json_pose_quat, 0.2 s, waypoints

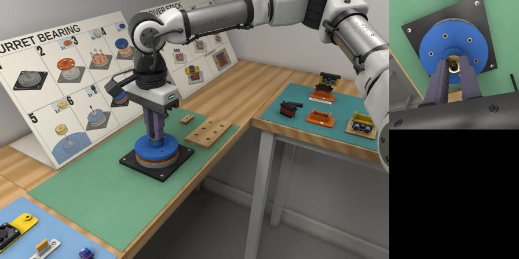R 720 2 76, 1 0 -100, 100 -7 1, 16. Base. Camera 311 434 453, 48 -69 -53, -82 -57 0
{"arm": {"position": [0.720, 0.002, 0.076], "rotation": [0.003, 0.732, 0.681, 0.001], "gripper": 0.016}, "base": [0.000, 0.000, 0.000]}

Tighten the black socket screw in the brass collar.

{"arm": {"rotation": [0.002, 0.535, 0.845, 0.002]}}
